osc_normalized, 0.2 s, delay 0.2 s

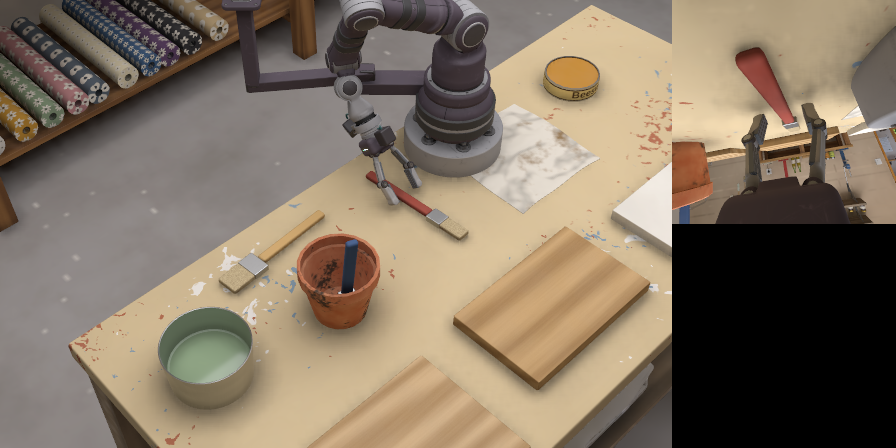R 134 -87 23, 43 48 -76, -74 67 0, 44. Camera 1229 -109 1102, -68 -6 -73, -5 100 -3

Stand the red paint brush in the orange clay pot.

[0.005, 0.002, 0.003, 0.000, 0.000, 0.000, 0.92]
